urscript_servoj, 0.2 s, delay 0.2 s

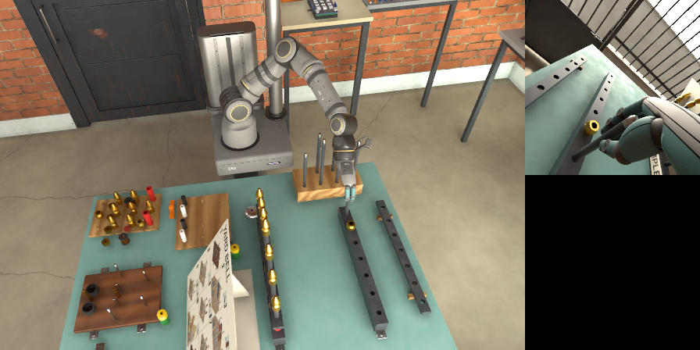R joints 80 -45 109 100 18 34 46, 461 305 131, 8 3 -100, 98 -18 7, 1, tips 12 35 103, 20 52 106, 5 45 103. Torso joints 551. Base. Camera 1207 -4 1070, -68 5 -73, 12 99 -5
servoj([1.4041, -0.7920, 1.9102, 1.7396, 0.3115, 0.5905, 0.8009])
rq_move(252)
set_thumb([0.012, 0.035, 0.103])
set_index([0.020, 0.052, 0.106])
set_middle([0.005, 0.045, 0.103])
set_torso([0.551])
set_base([0.000, 0.000, 0.0000])

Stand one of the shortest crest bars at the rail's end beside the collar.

servoj([1.4098, -0.8012, 1.9208, 1.7493, 0.3194, 0.5730, 0.8024])
rq_move(255)
set_thumb([0.012, 0.036, 0.103])
set_index([0.020, 0.052, 0.105])
set_middle([0.005, 0.044, 0.104])
set_base([0.000, 0.000, -0.0004])
